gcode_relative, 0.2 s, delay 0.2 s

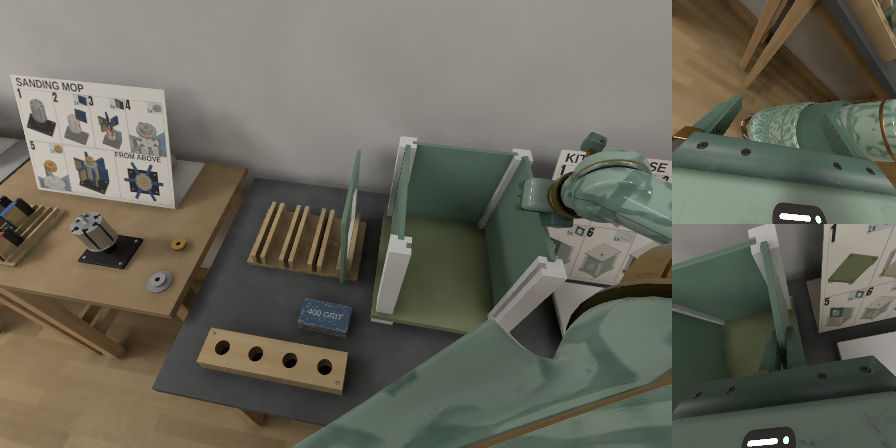R 272 -564 1055, 45 -39 -80, -65 -76 0, 9. L 109 351 786, 54 -57 -62, -41 -82 40, 110. Base. Head -30 51. Camera 93 -38 1514, 55 -31 -78, -50 -87 0

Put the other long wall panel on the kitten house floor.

T1 G91 G1 X0.0 Y0.1 Z-1.0 A0.0 B0.0 C0.0 S0.0
